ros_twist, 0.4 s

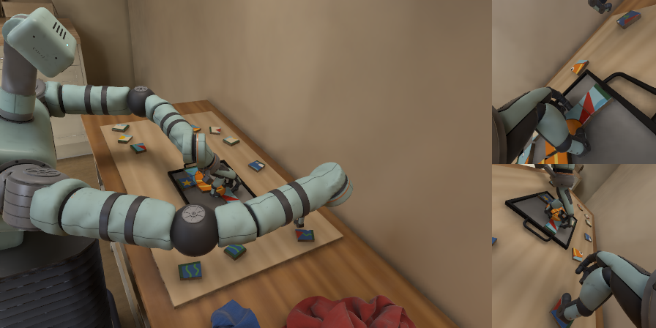R 653 -360 74, 0 0 -100, 26 96 0, 26, tips 14 12 91, 13 66 92, 5 36 62. L 569 -153 20, -1 -2 -100, -100 -6 1, 23, tips 13 -15 91, 14 -63 92, 6 -38 53. Base. Camera 194 -817 627, 46 70 -54, 86 -49 10

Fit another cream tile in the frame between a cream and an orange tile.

right_twist: {linear: {x: 0.000, y: 0.000, z: 0.000}, angular: {x: 0.00, y: 0.00, z: 0.00}}
right_gripper: {position: 0.026}
right_thumb: {thumb_x: 0.000, thumb_y: 0.000, thumb_z: 0.000}
right_index: {index_x: 0.000, index_y: 0.000, index_z: 0.000}
right_middle: {middle_x: 0.000, middle_y: 0.000, middle_z: 0.000}
left_twist: {linear: {x: 0.000, y: 0.000, z: 0.000}, angular: {x: 0.00, y: 0.00, z: 0.00}}
left_gripper: {position: 0.027}
left_thumb: {thumb_x: -0.002, thumb_y: 0.007, thumb_z: 0.000}
left_index: {index_x: 0.000, index_y: -0.008, index_z: 0.001}
left_middle: {middle_x: 0.000, middle_y: 0.000, middle_z: 0.000}
cmd_vel: {linear: {x: 0.000, y: 0.000}, angular: {z: 0.000}}
